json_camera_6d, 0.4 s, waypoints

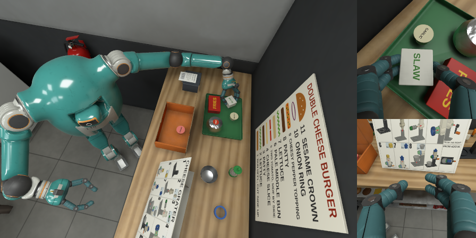R -347 306 685, 82 35 45, -11 88 -46, 31, tips 0 -25 146, 12 24 147, -12 24 147. L 324 -112 1076, 22 86 47, -91 35 -22, 50, tips 0 34 145, 12 -34 147, -12 -34 146. Base. Camera 959, 3 -46 -89
{"right": {"position": [-0.347, 0.306, 0.685], "rotation": [0.558, -0.329, -0.762, -0.115, 0.879, -0.464], "gripper": 0.031, "thumb": [0.000, -0.025, 0.146], "index": [0.012, 0.024, 0.147], "middle": [-0.012, 0.024, 0.147]}, "left": {"position": [0.324, -0.112, 1.076], "rotation": [0.350, 0.379, -0.857, -0.910, 0.354, -0.215], "gripper": 0.050, "thumb": [0.000, 0.034, 0.145], "index": [0.012, -0.034, 0.147], "middle": [-0.012, -0.034, 0.146]}, "base": [0.000, 0.000, 0.000]}

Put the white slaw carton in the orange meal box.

{"right": {"position": [-0.348, 0.306, 0.685], "rotation": [0.558, -0.329, -0.762, -0.115, 0.878, -0.464], "gripper": 0.032, "thumb": [0.000, -0.025, 0.146], "index": [0.012, 0.024, 0.147], "middle": [-0.012, 0.024, 0.147]}, "left": {"position": [0.193, -0.190, 1.028], "rotation": [0.096, 0.431, -0.897, -0.995, 0.072, -0.071], "gripper": 0.035, "thumb": [0.000, 0.024, 0.143], "index": [0.012, -0.027, 0.146], "middle": [-0.012, -0.027, 0.146]}, "base": [0.000, 0.000, 0.000]}
